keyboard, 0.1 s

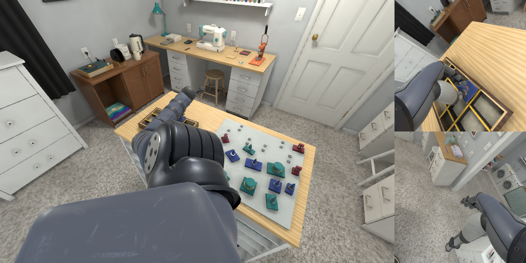R 459 248 -108, 0 100 0, 98 0 19, 96, tips 15 -12 123, 21 106 124, 4 106 125, -13 107 122, -28 104 102. L -97 596 714, 0 100 1, 65 0 -76, 8, tips 15 -36 124, 24 -58 125, 6 -61 125, -10 -43 56, -22 -42 50. Base. Head 79 46. Camera 1541, 0 72 69, 100 0 0

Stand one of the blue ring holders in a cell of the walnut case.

L> x8
